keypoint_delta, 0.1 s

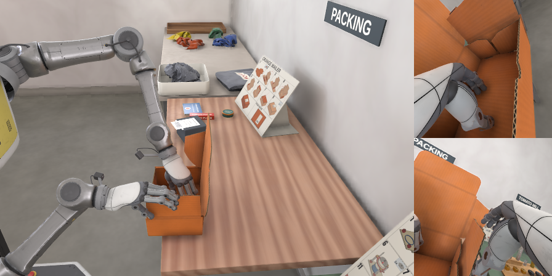R -120 617 673, 71 69 14, 70 -69 -18, 88, tips 10 -1 134, 25 103 136, 6 103 135, -11 103 131. L -88 737 850, 6 100 3, -64 2 77, 57, tips 13 -14 134, 25 -87 136, 7 -87 135, -11 -88 131. Base. Camera 756, 0 51 86, 100 -1 0

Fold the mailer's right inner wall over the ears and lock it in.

R504518496521473507467531528t501532500i499482501m500490500r500497500 L499521502510499488491499510t503482498i500501501m500501500r500500500 B500500500
